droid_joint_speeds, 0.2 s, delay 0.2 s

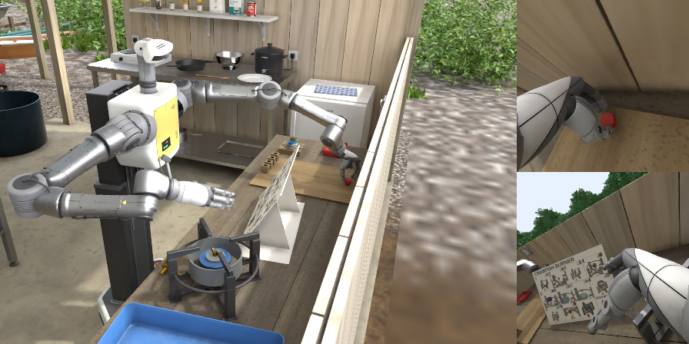R joints -37 76 29 122 -60 30 -154, 437 -356 251, 20 84 -50, 97 -24 0, 104, tips 9 -10 133, 25 113 135, 7 113 135, -11 113 131. L joints 88 34 -112 36 -91 50 -113, 860 275 53, 0 -1 -100, -81 -59 0, 34, tips 15 -27 133, 25 -77 135, 7 -78 135, -11 -43 71. Torso joints 714. Base. Camera 823 -1499 933, -19 87 -45, 97 22 3

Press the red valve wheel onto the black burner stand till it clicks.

[0.00, 0.00, 0.00, 0.00, 0.00, 0.00, 0.00, 0.00, 0.000, 0.000, 0.000, 0.000, 0.000, 0.000, 0.000, 0.000, 0.000, 0.000, 0.000, 0.000, -0.01, -0.02, 0.00, -0.02, 0.00, 0.00, -0.01, 0.61, 0.000, 0.000, 0.000, 0.000, 0.000, 0.000, 0.000, 0.000, 0.000, 0.000, 0.000, 0.000, 0.000, 0.000, 0.000, 0.00]
